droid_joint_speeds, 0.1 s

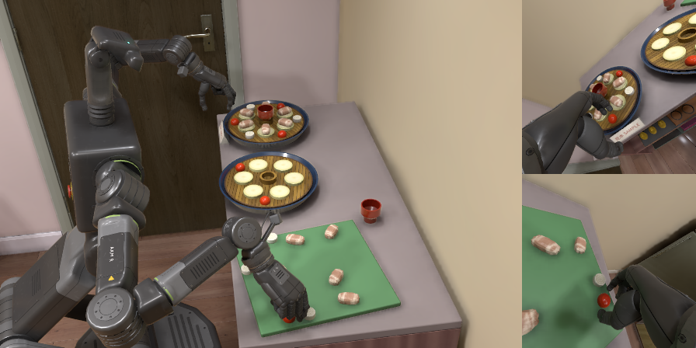R joints 134 108 -117 126 -129 91 -111, 344 -530 35, 0 0 -100, 60 -80 0, 24, tips 14 20 124, 15 75 126, 6 43 74, -10 41 66, -21 39 60. L joints 122 84 -95 132 84 -72 36, 400 294 119, 0 0 -100, -97 26 0, 62, tips 15 -8 124, 24 -85 126, 6 -86 126, -10 -40 66, -22 -39 60. Torso joints 201. Base. Camera 54 -1394 1063, 22 78 -58, 95 -31 -5

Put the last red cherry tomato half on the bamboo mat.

[0.04, 0.02, -0.05, 0.02, -0.03, -0.01, 0.00, 0.75, 0.000, 0.000, 0.000, 0.000, 0.000, 0.000, 0.000, 0.000, 0.000, 0.000, 0.000, 0.000, 0.000, 0.000, 0.000, 0.02, 0.00, 0.01, 0.00, 0.02, -0.02, 0.00, 0.35, 0.000, 0.000, 0.000, 0.000, 0.000, 0.000, 0.000, 0.000, 0.000, 0.000, 0.000, 0.000, 0.000, 0.000, 0.000, -0.004, 0.000, 0.000, 0.00]
